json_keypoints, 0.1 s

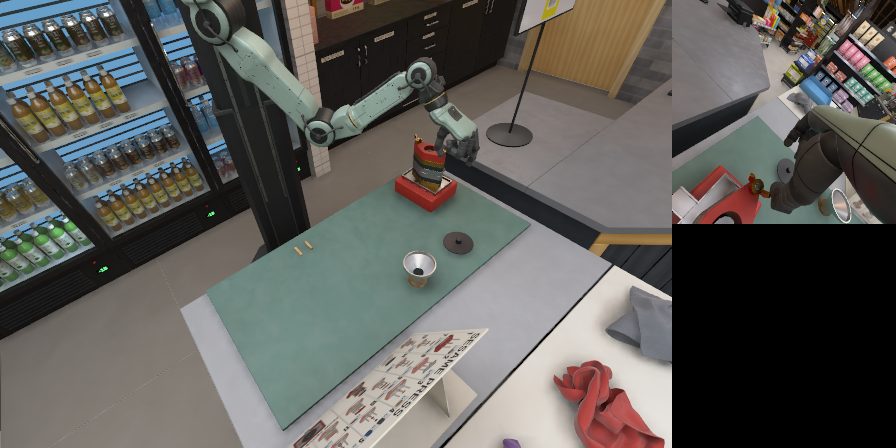R 429 566 1070, 0 0 -100, 83 56 0, 42, tips 14 17 145, 19 103 150, 8 52 90, -13 48 79. Base. Camera 1157 55 1685, -68 12 -72, 27 96 -10
{"arm": {"points": [428.7, 565.8, 1189.7, 403.4, 548.3, 1069.7, 454.7, 583.1, 1069.8], "thumb": [14.0, 16.6, 145.2], "index": [19.2, 103.0, 150.4], "middle": [7.9, 52.3, 90.0], "ring": [-13.3, 48.2, 79.5]}, "base": [0.0, 0.0, 0.000]}

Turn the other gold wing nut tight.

{"arm": {"points": [420.9, 564.6, 1186.6, 387.6, 541.8, 1066.5, 455.1, 587.3, 1066.7], "thumb": [21.0, -2.9, 145.2], "middle": [7.9, 52.6, 89.5], "ring": [-13.3, 48.2, 79.0]}, "base": [0.1, 0.0, 0.000]}
